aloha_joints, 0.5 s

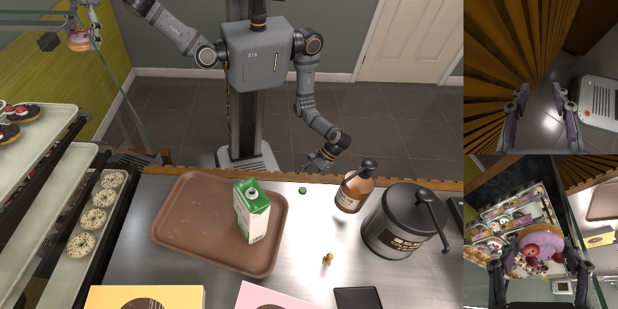R joints 30 136 75 114 -108 22, 280 -573 1321, 30 -31 -90, 68 73 -2, 76. L joints 9 1 102 38 -98 115, 494 87 724, 16 -59 -79, -96 -26 0, 44. Torso joints 583. Camera 1078 -330 1687, -63 13 -76, 22 97 -2
[0.155, 0.020, 1.788, 0.655, -1.707, 2.008, 0.42, 0.531, 2.375, 1.315, 1.989, -1.879, 0.392, 0.72, 0.583]

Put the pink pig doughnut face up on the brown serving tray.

[0.155, 0.018, 1.788, 0.654, -1.707, 2.008, 0.42, 0.454, 2.490, 1.529, 2.374, -1.836, 0.572, 0.72, 0.582]
